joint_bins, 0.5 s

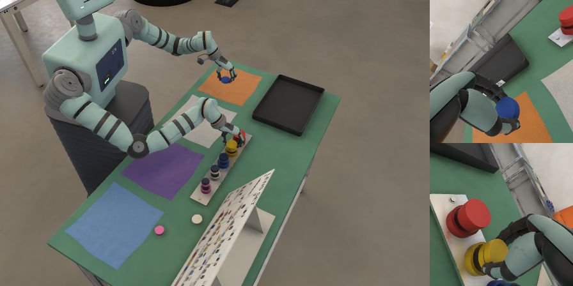R joints 59 15 -42 77 43 -94 69, 604 -31 60, 6 -14 -99, 99 17 4, 36, tips 13 13 104, 18 61 105, 4 62 105. L joints 28 41 -7 122 72 -119 74, 483 274 127, 0 0 -100, -100 -4 0, 33, tips 13 -16 105, 18 -60 105, 4 -62 105. Torso joints 255. Base. Camera 811 -901 1103, -20 62 -76, 95 31 0

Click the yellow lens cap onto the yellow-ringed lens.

128 128 128 127 127 130 127 67 127 128 128 128 128 128 128 128 128 128 128 128 128 128 128 128 56 128 128 128 128 128 128 128 128 128 128 128 128 128
